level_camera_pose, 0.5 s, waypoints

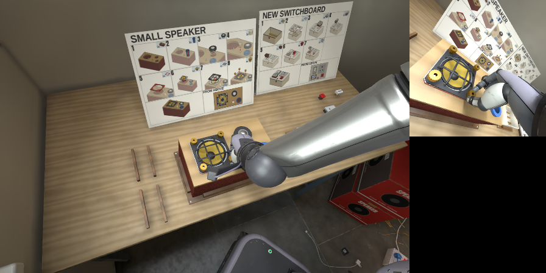R 119 486 235, -1 100 1, 1 -1 100, 5, tips 13 26 104, 13 51 104, 6 38 53, -8 36 47. Base. Camera 630, 8 85 52, 100 -9 0
R530622309499600501501499600005t500500500i500500500m500500500r500500500 B500500500

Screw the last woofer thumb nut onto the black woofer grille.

R529622308500600499557500582000t503518494i502489496
